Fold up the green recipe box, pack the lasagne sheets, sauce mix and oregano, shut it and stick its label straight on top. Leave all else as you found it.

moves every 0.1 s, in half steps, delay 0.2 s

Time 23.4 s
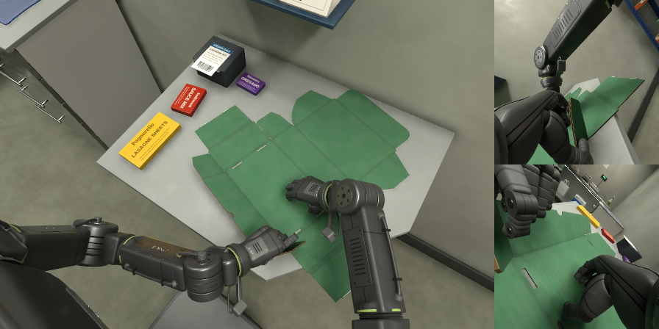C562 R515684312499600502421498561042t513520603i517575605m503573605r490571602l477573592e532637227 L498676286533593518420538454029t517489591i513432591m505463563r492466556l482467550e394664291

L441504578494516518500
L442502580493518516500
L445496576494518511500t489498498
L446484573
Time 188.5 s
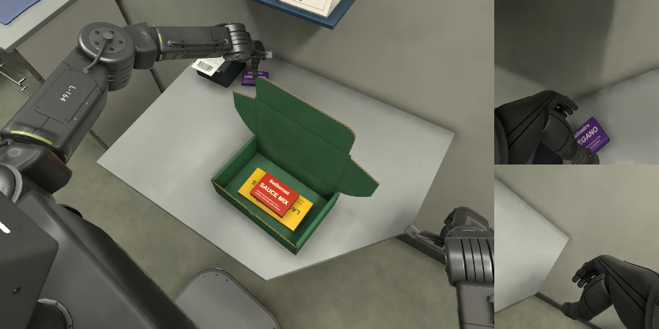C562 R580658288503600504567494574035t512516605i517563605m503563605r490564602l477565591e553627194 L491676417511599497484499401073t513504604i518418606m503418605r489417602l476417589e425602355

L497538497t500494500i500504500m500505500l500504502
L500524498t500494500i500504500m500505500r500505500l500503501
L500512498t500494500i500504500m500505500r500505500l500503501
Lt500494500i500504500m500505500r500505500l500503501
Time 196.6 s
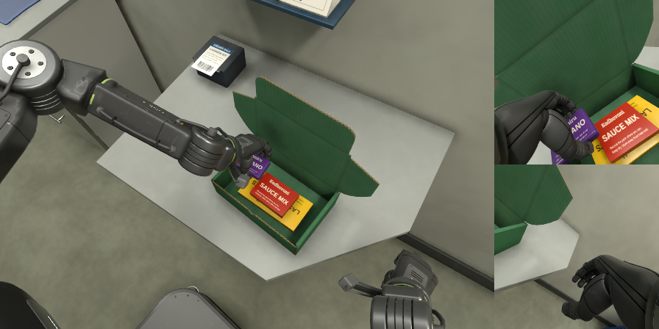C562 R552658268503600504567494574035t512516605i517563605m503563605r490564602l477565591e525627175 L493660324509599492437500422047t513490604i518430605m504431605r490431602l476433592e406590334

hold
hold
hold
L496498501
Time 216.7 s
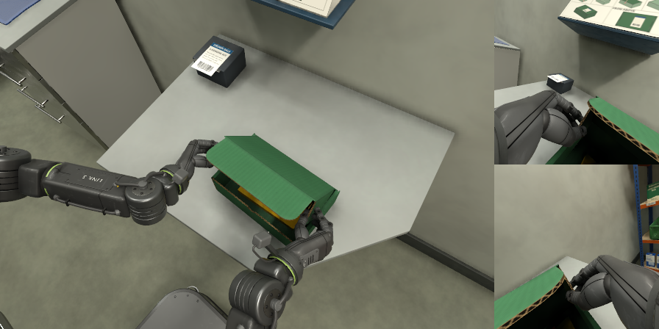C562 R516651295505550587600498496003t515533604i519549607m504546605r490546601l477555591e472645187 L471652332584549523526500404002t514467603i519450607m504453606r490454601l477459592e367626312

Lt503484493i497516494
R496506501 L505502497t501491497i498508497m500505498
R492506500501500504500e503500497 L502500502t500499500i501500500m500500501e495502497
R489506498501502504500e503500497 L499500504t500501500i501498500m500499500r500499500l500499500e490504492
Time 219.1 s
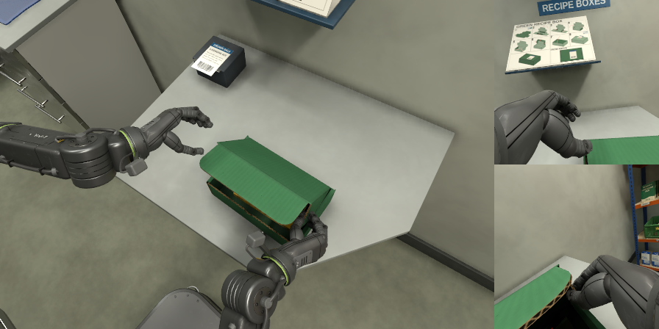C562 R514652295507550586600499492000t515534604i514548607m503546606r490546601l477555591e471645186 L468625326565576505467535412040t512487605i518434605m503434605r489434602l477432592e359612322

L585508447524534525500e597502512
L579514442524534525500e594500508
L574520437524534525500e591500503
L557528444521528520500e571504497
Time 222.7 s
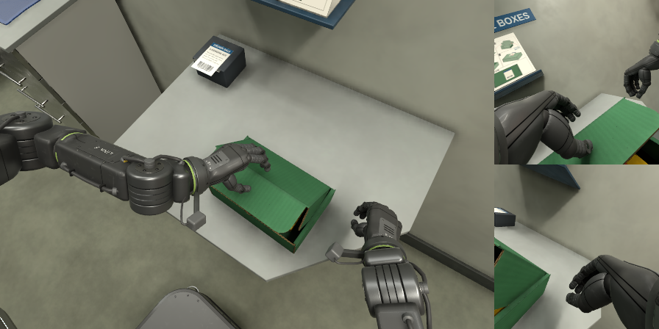C562 R540654296483594530548481586008t513530604i517549605m504550605r490551602l477552592e529601189 L489635310547588506433540437040t513487604i518434605m503434605r489434602l477432592e383615323

R516502546479462480500 Lt499499501
R516502546479462480500
R516502546479464478500
R514502546479464478500
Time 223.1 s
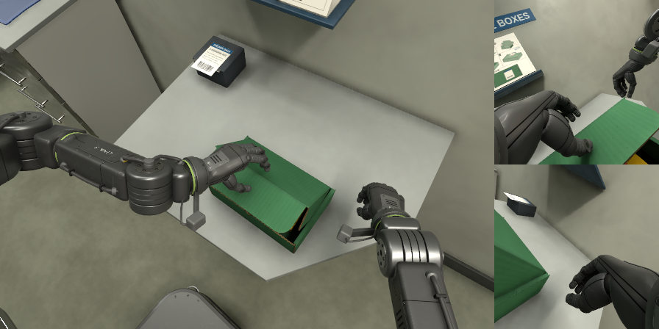C562 R543655303488598516526488596008t513529604i517549605m504550605r490551602l477552592e530597202 L489635310547588506433540437040t513487605i518434605m503434605r489434602l477432592e383615323

R514504546479464478500
R512502538482470483500 Lt499499499
hold
R502498508495492495500
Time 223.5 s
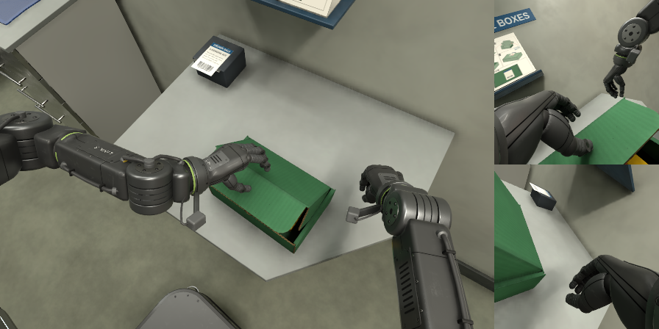C562 R546656310498600502505498600008t513529604i517549605m504550605r490551602l477552592e528596216 L489635310547588506433540437040t513487605i518434605m503434605r489434602l477432592e383615323

hold
R498498498 Lt498500500
Lt498501500
hold
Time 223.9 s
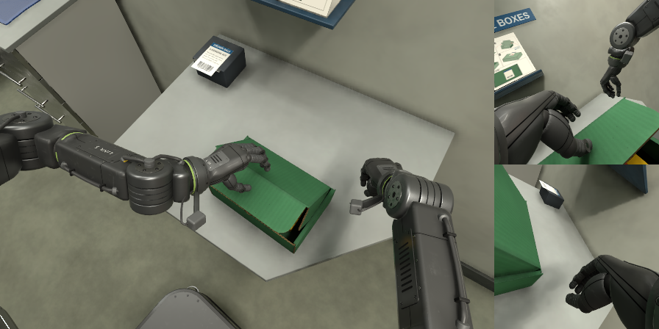C562 R547656311500600500502500600008t513529604i517549605m504550605r490551602l477552592e527595218 L489635310547588506433540437039t513486604i518434605m503434605r489434602l477432592e383615323

R479500515
R445504541500498500500
R415506568500496500500e472502559 L495504495t499502500
R397508582500494500500e463502574 L485512487500494500500
R392508587e454504582 L477522480500492500500
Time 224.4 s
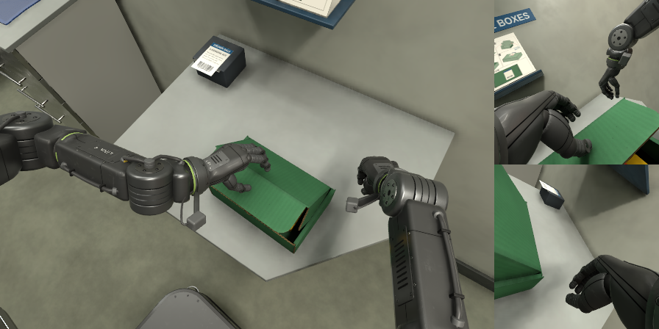C562 R542656315500600500501500600008t513529604i517549605m504550605r490551602l477552592e525596223 L489635310547588506433540437039t512486604i518434605m503434605r489434602l477432592e383615323

R390508586500496500500e447506583 L474528477500492500500t499503501
R397520574500496500500e441512578 L479526480500494500500
R408544557 L487516487
R432560533502496500500 L497516495t499503500
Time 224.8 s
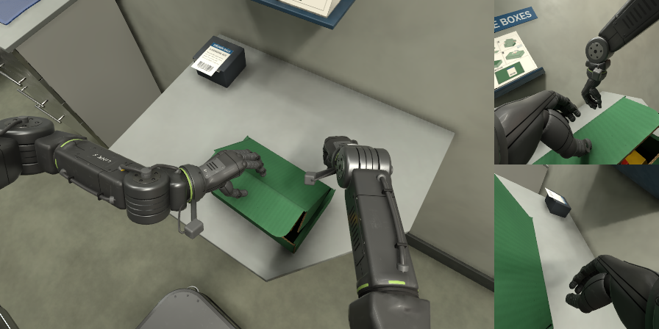C562 R525658329500600499498501600008t513529604i517549605m504550605r490551602l477552592e517596236 L486638307547588508436540435039t512486604i518434605m503434605r489434602l477432592e382618321

R458556513 L504526501
R481540498 L510538508
L514544515
L520542524t500499500
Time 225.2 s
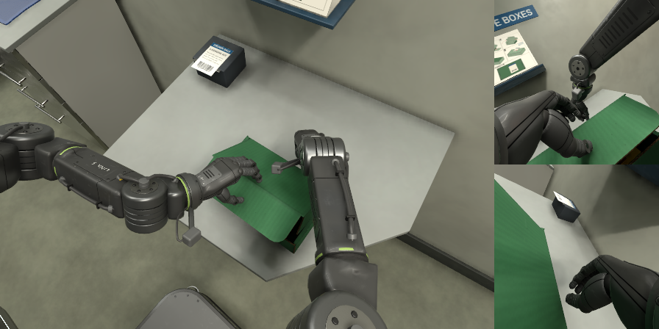C562 R514667336500600500496500600008t513529604i517549605m504550605r490551602l477552592e510601241 L485642306547588508436540434042t512489605i518434605m503434605r489434602l477432592e381620319

L525534531t500497500
L525532531503500497500t500494500e512500497
Rt500497501 L520536524508500492500t500492500e507508492
Rt501497501 L508542510517500484500t499490500
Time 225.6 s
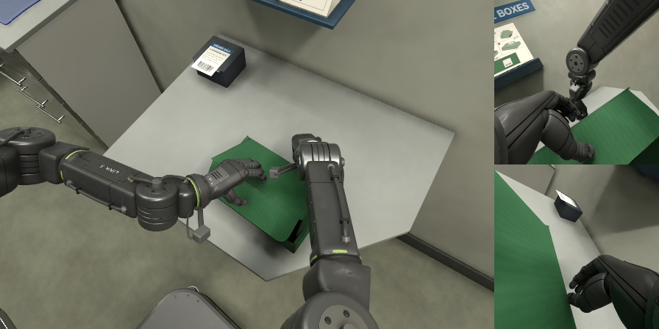C562 R513668335500600500496500600006t512531604i517549605m504550605r490551602l477552592e510601241 L488648310546588508436540434047t513494605i518434605m503434605r489434602l477432592e382621318

Rt501496501 L494546493525500476500t499490500
L483544479530498471500t499490500
L475540469532500468500t499491499
Rt501496501 L477532468527500474500t499496500i500503500m500503500l500504500
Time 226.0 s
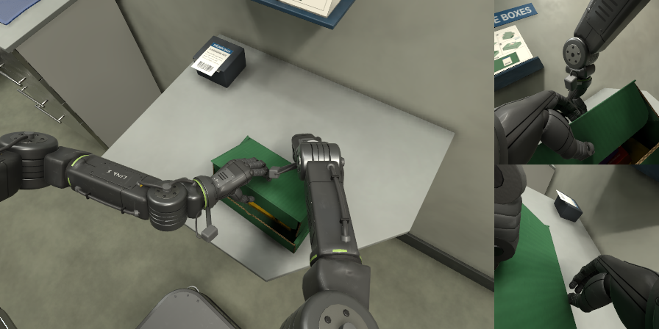C562 R514668335500600500496500600007t512531604i517549605m504550605r490551602l477552592e510601241 L490655312554583516440551438043t513489605i518434605m503434605r489434602l477432592e379626314

R497500497t501496501 L483520477t500495499i500506499m500506498l500506500
hold
hold
Rt500501500 Lm500505499r500502500l499500500
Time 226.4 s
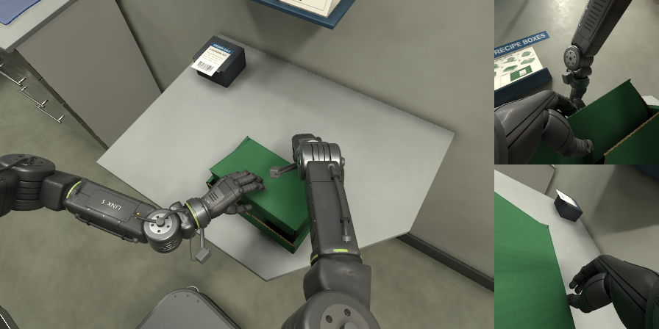C562 R513669335500600500496500600010t513528605i517549605m504550605r490551602l477552592e510602241 L487659308564572527448566446043t513488605i518434605m503432606r489432602l477436592e375631308

Li500504500
R501490496500498498500 Ll501500500
R509456486499484496500t500501499
R514422470499470494500
R503414438499458494500
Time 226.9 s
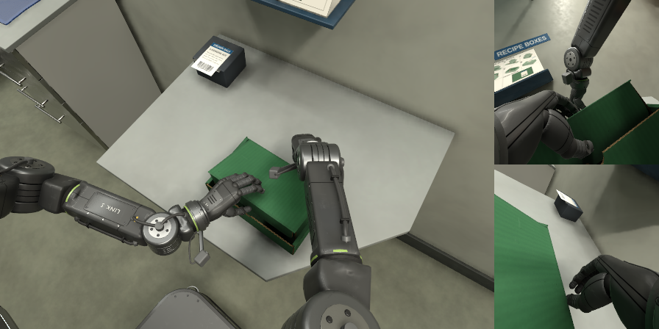C562 R514668335500600500496500600009t513528605i517549605m504550605r490551602l477552592e511601241 L487659308564572527448567446042t513489604i518434605m503433605r489433602l477436592e375631308

R482428410500454492500e574468416
R461452386498452492500e568476401
R448468376498450492500e558482399
R440486374499450494500e545490406
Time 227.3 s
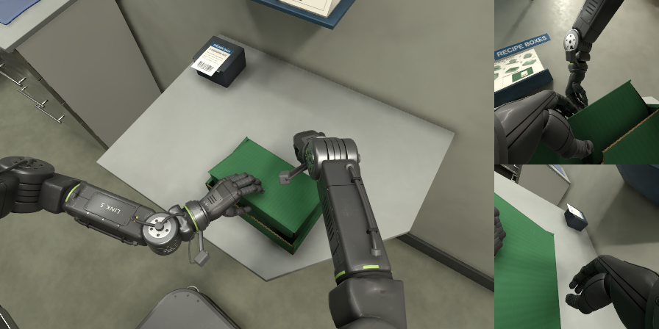C562 R514656325505600501474501596009t513529604i517549605m504550605r490551602l477552592e523595228 L487659308564572527448567446043t513489604i518434605m503433605r489433602l478437592e375631308

R437498381499454494500 L499498496t500495500i500503500m500503500l499500500
R450506413497466497500 L494490491t500498500i500501500m500501500r500501500l499500500
R468506448 L485480487t500501500i500499500m500499500r500499500l500499500
R485506479 L459462491t500501500r500498500l501498500e467482516
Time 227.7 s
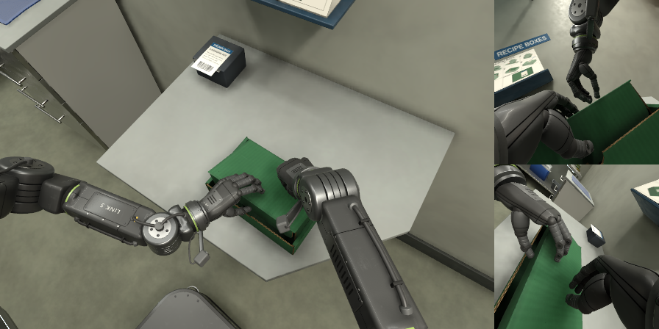C562 R505653306510600503449503586009t513529604i517549605m504550605r490551602l477552592e529594213 L486659308564572527448567446043t513489604i518434605m503432605r489433602l477437592e375631308

R490508492m500499500 L431450503502498500500t500501500i500497500m500497500r500497500l501497500e440470525
R490516490t500504499i500497499m500498499 L403458525504496499500t500502500i500496500r500497500l500493500e414458529
R484528485t501509498i500495499m500497499 L387472545508492498500l500495500e399454524
R484540483t500500501i500501500m500501500 L382486559510490498500l500496500e396448519
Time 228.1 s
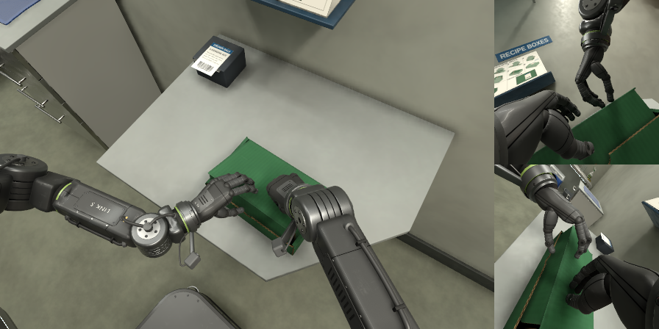C562 R502654302510600502444504583008t513529604i517550605m504550605r490551602l477552592e529594212 L479653307564572527448567446047t513491605i518432605m503431605r489431602l478434592e367627311

R488544484 L381492565512488497500t500496500i500503500m500503500r500503500l499503500e399442514
R494542489i501504501 L382496569514486497500t500490500i500509500m500509500r500509500l499507500e405436513
R494534493 L385498574514486497500t500496500i500502500m500501500r500506500l499504500
R497530497t500498500i501503501 L396500584514486497500t501483497i500508499m501504499r500506500l500504500
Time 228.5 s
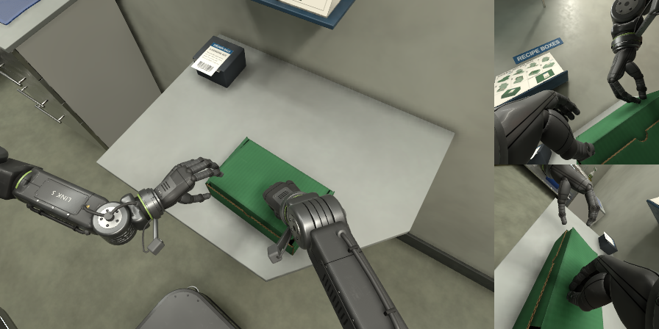C562 R500660299509600502444504583005t513531604i517548604m504550605r490551602l477552592e529597211 L460651316563569534452570447046t513490605i518432605m503431605r489431602l477431592e349617313

R497524497 L411502597512486497500t499498500i500504500m500504500l500503500
R497518497i500503501 L439508612512486497500t499497500i500505500m500505500r500505500l500504500
L465512622514486499500t499501501i500503500m500504500
Ri500503502 L489516629514484499500t500491498i500505499
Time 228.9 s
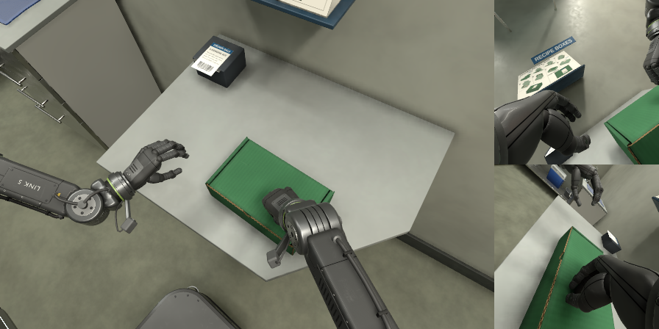C562 R500665299509600502444504583008t513529605i518549605m504550605r490551602l477552592e528599211 L443651331561565544457575449028t513480604i518439605m503438605r489438602l477437592e339607315

Ri501504502 L502516631514484499500t502477493i500512497m500505498e532508515
L506518632512484497500t500498500i500501500m500501500
Ri501505502 L509518633512486497500t500508502i500496501
Ri501506502 L509518633512486497500
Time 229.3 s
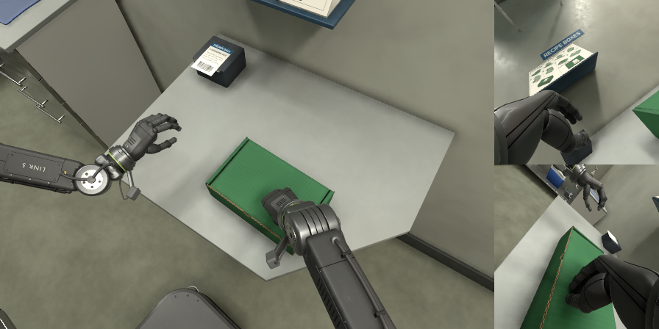C562 R500665299509600502444503583008t513529605i518547605m504550605r490551602l477552592e528599211 L441653353558561554462579451010t513467601i518448604m503442604r489441602l477439592e342607317

L511518633512486499500
Ri501507501 L510518631512486499500
L510518631512486499500
Ri500508501 L510516631514484497500
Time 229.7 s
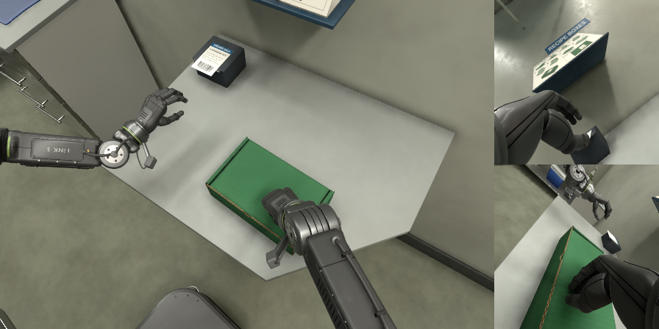C562 R500665299509600502444503583008t513529605i518547605m504550605r490551602l477552592e528599211 L442657376555556562467582454025t513479604i518441605m503441605r489441602l477439592e351612319

L509516625512486497500
Ri500508502 L509512588508488500500
L506506546504494501500
Ri501508503
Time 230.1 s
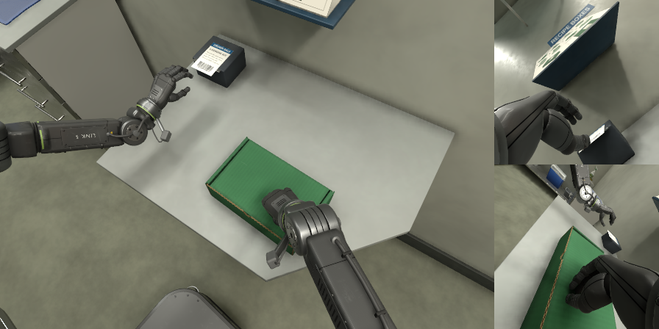C562 R500665299509600502444503583008t513529605i517549604m504550605r490551602l477552592e528599211 L443660398550551570471586458026t513480604i518441605m503441605r489441602l477439592e366616321

Rm500499500
hold
hold
Ri501509502
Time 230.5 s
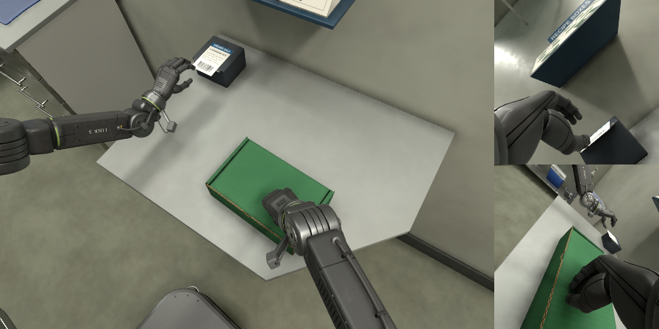C562 R500665299509600502444503583008t513529605i517548605m504549605r490551602l477552592e528599211 L443660402549550571472586458026t513480604i518441605m503441605r489441602l477439592e369616321

hold
Rm500501500 L502498498
hold
Ri501510503
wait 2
R500506498
Ri501511502e500508502 Le497502507
Re502514502 Le490508508
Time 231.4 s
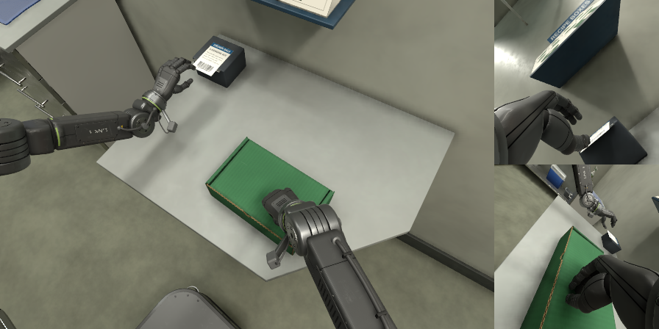C562 R500665299509600502444503583008t513529605i518548606m504550605r490551602l477552592e528599211 L444660402549550571472586458026t513480604i518441605m503441605r489441602l477439592e369616321

Re506520499 L500496500e482514510
Re508524498 L500496500e477522509
Ri501511502e508526498 Le475526508
Re508528498 Le475528508
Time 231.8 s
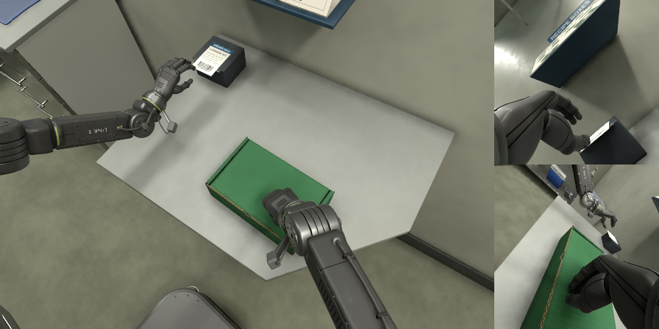C562 R500665299509600502444503583008t513529605i518549605m504550605r490551602l477552592e529601210 L444660402549550571472586458026t513480604i518441605m503441605r489441602l477439592e366618322

Ri501512502e508528498 Le477528507
Re506528499 L500498498e481526506
Re504524499 Le485522505
Re502518502 L500500498e491518504
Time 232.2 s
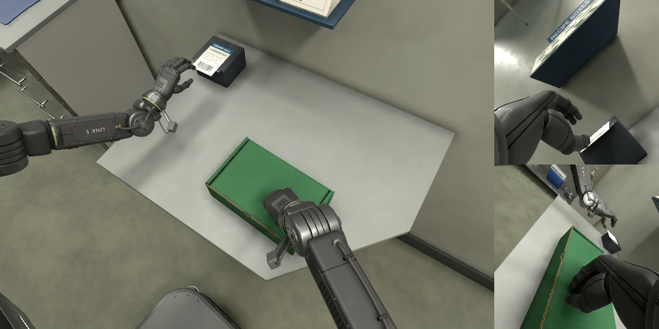C562 R500665299509600502444503583009t513529605i518549605m504550605r490551602l477552592e530606210 L444660402549550571472586458026t513480604i518441605m503441605r489441602l477439592e362623324

hold
hold
hold
hold
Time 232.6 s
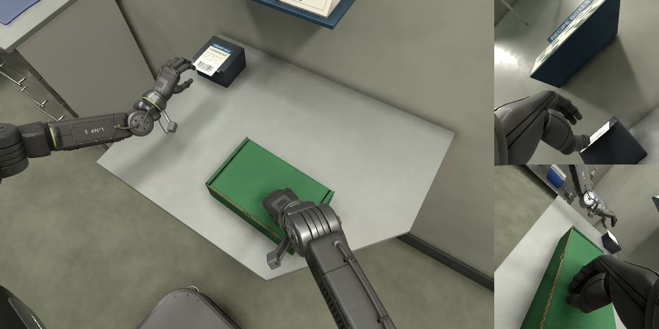C562 R500665299509600502444504583009t513529605i518549605m504550605r490551602l477552592e531608210 L444660402549550571472586458026t513480604i518441605m503441605r489441602l477439592e360625324

R520480506 L506516507
R542460515 L510532518
R576454528i500507502 L515544530
R598468536i499494499 L517544533
R611482541i499490498 L522534536
